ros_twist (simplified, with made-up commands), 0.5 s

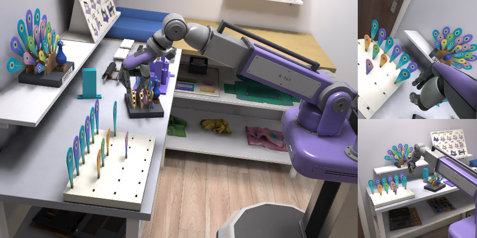R 696 142 155, 0 -1 -100, 98 19 0, 15, tips 15 32 122, 24 62 123, 6 63 123, -9 32 78, -18 32 70. Base. Camera 535 1206 698, 1 -86 -51, -99 -7 11

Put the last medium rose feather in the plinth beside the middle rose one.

twist: {linear: {x: -0.015, y: 0.218, z: -0.036}, angular: {x: 0.01, y: 0.00, z: -0.16}}
gripper: {position: 0.015}
thumb: {thumb_x: 0.000, thumb_y: 0.000, thumb_z: 0.000}
index: {index_x: 0.000, index_y: 0.000, index_z: 0.000}
middle: {middle_x: 0.000, middle_y: 0.000, middle_z: 0.000}
ring: {ring_x: 0.000, ring_y: 0.000, ring_z: 0.000}
little: {little_x: 0.000, little_y: 0.000, little_z: 0.000}
cmd_vel: {linear: {x: 0.000, y: 0.000}, angular: {z: 0.000}}
